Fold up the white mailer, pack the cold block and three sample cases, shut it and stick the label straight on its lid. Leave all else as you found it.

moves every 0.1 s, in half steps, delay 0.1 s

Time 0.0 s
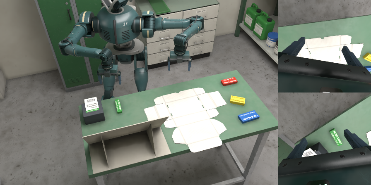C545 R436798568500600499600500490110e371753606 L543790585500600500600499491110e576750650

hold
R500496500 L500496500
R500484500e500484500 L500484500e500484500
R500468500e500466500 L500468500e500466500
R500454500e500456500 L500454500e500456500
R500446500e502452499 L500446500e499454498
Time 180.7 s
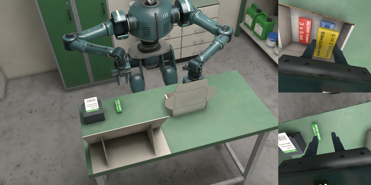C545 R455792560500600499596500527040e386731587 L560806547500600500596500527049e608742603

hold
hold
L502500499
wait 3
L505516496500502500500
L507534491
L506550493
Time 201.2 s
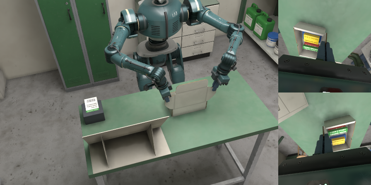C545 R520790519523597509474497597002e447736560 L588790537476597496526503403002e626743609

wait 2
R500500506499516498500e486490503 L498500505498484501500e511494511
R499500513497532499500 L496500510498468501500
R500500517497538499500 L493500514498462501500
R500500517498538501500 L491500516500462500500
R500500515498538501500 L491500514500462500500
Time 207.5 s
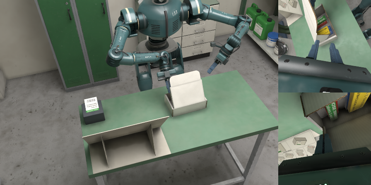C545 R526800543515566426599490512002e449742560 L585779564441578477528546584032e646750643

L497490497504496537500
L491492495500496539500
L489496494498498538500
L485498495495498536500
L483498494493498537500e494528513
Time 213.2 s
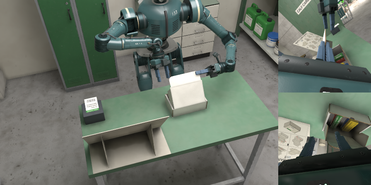C545 R517781553516587453571523566060e435721565 L564779562404500473485582556002e632783649

R509486505513468521500 L497518508460498490500
R517488506514468518500 L497518510462498491500e492512512
R524490506513468516500 L499516509462500491500
R536496505514468514500 L499518507461500490500
R546500507515466511500 L498518505461500490500
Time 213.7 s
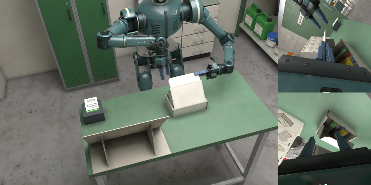C545 R522778554512595470542522588060e441716564 L563785564404500474494598521003e629788652

R552502507515466511500 L500518504461498490500
R552502507515466511500 L500518504462498491500
R552500507517466510500e558500490 L500518504462500491500
R552500507516468509500 L499518503464500491500
R552500507514468509500 L500518500463498489500
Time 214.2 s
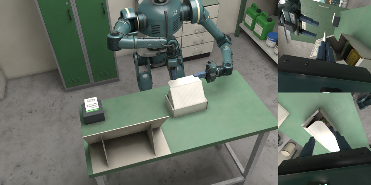C545 R535778556509599487514511598060e453717561 L563789565404500474503599490003e626791654

R551502508515466511500 L500518500461498490500
R550502506517466510500 L500518500462500491500
R549506504516468509500 L501516497462500491500
R546518501514472509500 L500516496462500491500e488508498
R540532497514476507500 L500516496462498491500
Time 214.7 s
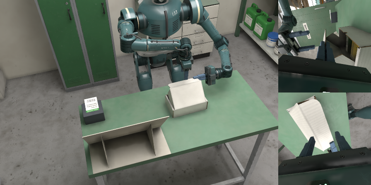C545 R548779558501600504484496599060e470720560 L563794565403500474512590458003e621795654

R527544491510484504500 L500516496462498491500
R513550489508494503500 L500514496464500491500
R506548487505498502500 L501508497478500494500
R504540488e509518501 L500504500491500499500
R501524493502500499500
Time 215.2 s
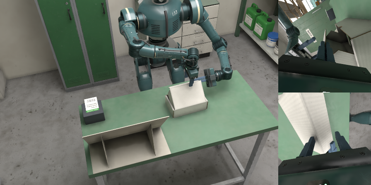C545 R553791555496599513474487596060e481729560 L563797564404501474518575436003e619797653

L499496498
hold
hold
R500508500497500499500 L500492500506500504511
R503512497493498499500 L503490503513500506500
R504514494490498497500 L509492505513500506500
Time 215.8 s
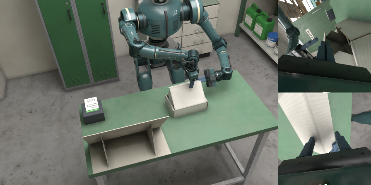C545 R553792554497599512474488596060e481729560 L563797564403501474517576438004e619797654

R504510494492498497500 L516500509512500504500
R502504495 L533500513512500504500
L549498515514500503497
L552500507515498500500
L545506495516496496497
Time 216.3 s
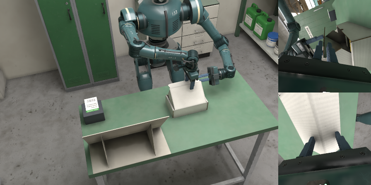C545 R554794553498600506472493596060e481730560 L570795567404500474514584448011e622795656

L534514471516494487500
L522522452519492477497
L517526439521490472500
L517528435520490470500
L517528435520490470500
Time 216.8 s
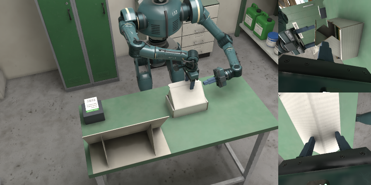C545 R554794553498600507472493596060e481730560 L579800557408522468532588466000e627788648

L518528437522488470500
L518528437522488470500e505464442
L518528437520488470500
L518528437520490470500
L517528439520490470500
